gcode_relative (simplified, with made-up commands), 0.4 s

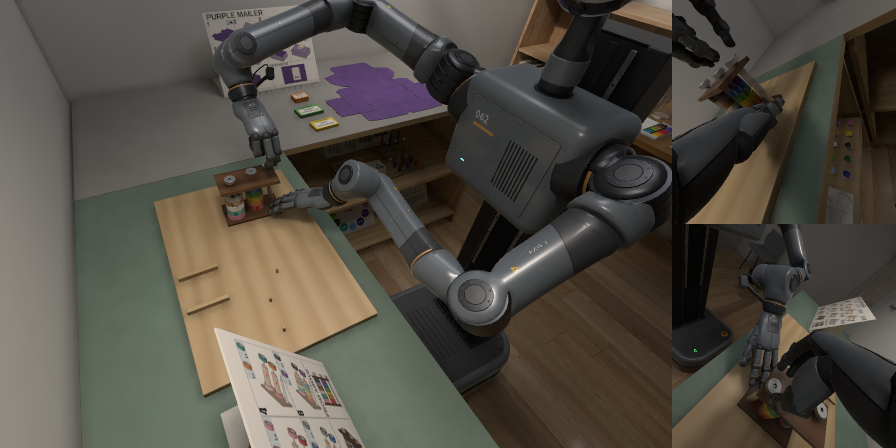R 520 -324 161, 1 0 -100, -13 99 0, 35, tips 17 21 124, 26 72 125, 6 73 125, -13 40 67. L 447 -219 5, 4 -4 -100, -70 71 -6, 28, tips 58 -103 74, 33 -143 96, 6 -153 101, -22 -144 97. Base. Camera 707 388 660, -34 -62 -71, -90 44 5

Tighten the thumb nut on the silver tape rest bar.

T1 G91 G1 X0.6 Y0.5 Z-9.0 A0.0 B0.0 C0.0 S28.5
T1 M100 (thumb) 0.6 5.9 -1.3
T1 M100 (index) -0.2 -3.9 -1.0
T1 M100 (middle) 0.0 -3.3 -1.6
T1 M100 (ring) 0.1 0.0 -1.1
T2 G91 G1 X0.0 Y0.0 Z0.0 A0.0 B0.0 C0.0 S12.9
